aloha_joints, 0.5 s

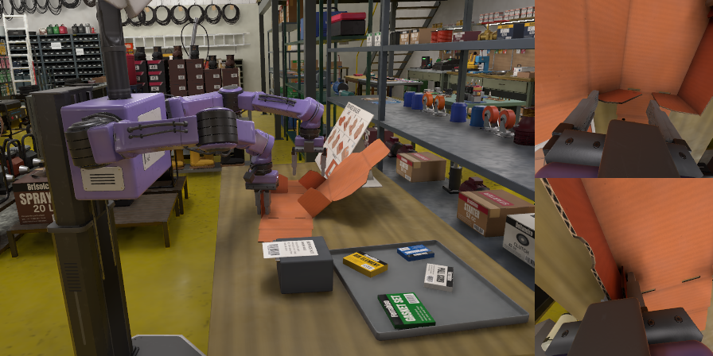R joints 97 6 71 91 -59 -85 27, 434 63 14, 2 0 -100, 99 -17 2, 15. L joints 97 42 78 79 -50 -104 -26, 581 241 86, -3 0 -100, -100 8 3, 87. Torso joints 682. Base. Camera 527 -1191 486, -6 96 -28, 100 5 -3
[1.698, 0.728, 1.368, 1.382, -0.868, -1.812, -0.447, 0.92, 1.693, 0.104, 1.237, 1.581, -1.035, -1.482, 0.472, 0.15, 0.682, 0.000, 0.000, 0.000]

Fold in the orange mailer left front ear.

[1.729, 0.879, 1.353, 1.636, -0.858, -1.832, -0.334, 0.91, 1.666, 0.093, 1.227, 1.550, -1.036, -1.470, 0.469, 0.08, 0.680, 0.000, 0.000, 0.000]
